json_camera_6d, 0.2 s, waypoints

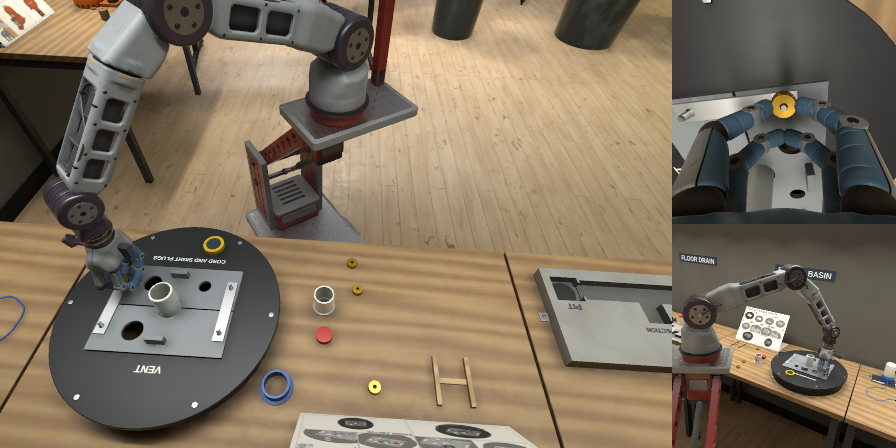R -473 126 864, -3 65 76, 14 -74 65, 21, tips 17 -18 146, 18 19 146, -18 5 141, -18 -5 141. Base. Camera 836, 3 -66 -75
{"arm": {"position": [-0.473, 0.126, 0.864], "rotation": [-0.989, -0.128, 0.073, 0.144, -0.745, 0.651], "gripper": 0.021, "thumb": [0.017, -0.018, 0.146], "index": [0.018, 0.019, 0.146], "middle": [-0.018, 0.005, 0.141], "ring": [-0.018, -0.005, 0.141]}, "base": [0.000, 0.000, 0.000]}

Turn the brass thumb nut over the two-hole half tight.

{"arm": {"position": [-0.474, 0.128, 0.861], "rotation": [-0.939, -0.279, 0.200, 0.341, -0.703, 0.624], "gripper": 0.005, "thumb": [0.019, 0.010, 0.132], "index": [0.018, -0.019, 0.125], "middle": [-0.018, -0.018, 0.127], "ring": [-0.018, 0.017, 0.127]}, "base": [0.000, 0.000, 0.001]}
